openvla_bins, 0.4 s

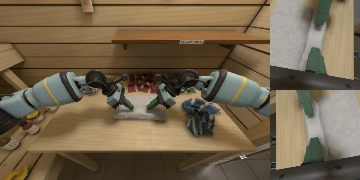R 72 84 447, -65 63 43, 0 -56 83, 0. L -19 84 446, 65 63 43, 0 56 -83, 0. Base. Head 0 42. Camera 1224, 0 -74 -67

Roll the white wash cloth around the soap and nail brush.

128 131 130 129 128 128 1 128 130 129 128 128 128 1 128 128 128 128 128
